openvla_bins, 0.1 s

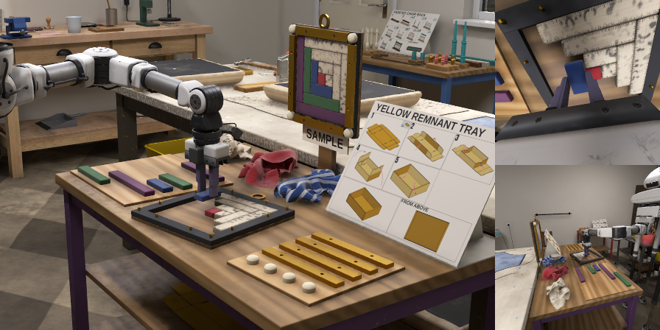R -97 61 1865, 0 96 28, 72 19 -67, 31. Base. Camera 642, 0 -96 -28

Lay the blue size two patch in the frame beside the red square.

127 132 129 129 129 128 0 128 128 128
